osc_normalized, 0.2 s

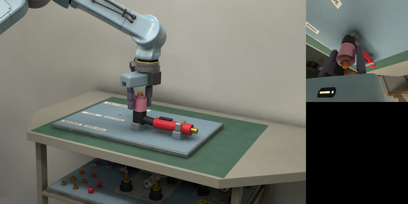R 491 -412 87, 0 0 -100, 91 -42 0, 48. Camera -591 -971 443, 86 43 -28, 45 -89 4

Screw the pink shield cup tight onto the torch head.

[0.007, 0.058, 0.003, -0.001, -0.001, 0.674, -0.33]
